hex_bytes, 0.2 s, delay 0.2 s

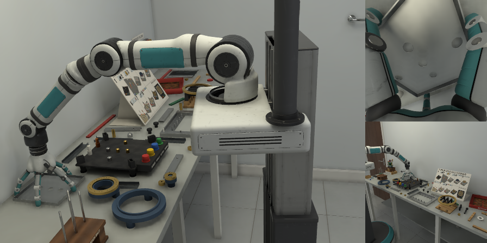R -554 733 1260, -1 100 0, -96 -1 28, 158, tips 0 -110 133, 100 -32 137, 59 86 137, -59 85 138, -99 -33 137. Base. Camera 735, -3 37 93, 100 8 0

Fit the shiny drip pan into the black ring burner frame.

7FB8066FA800800800000800800800800800800800800800800800800800800800800800800
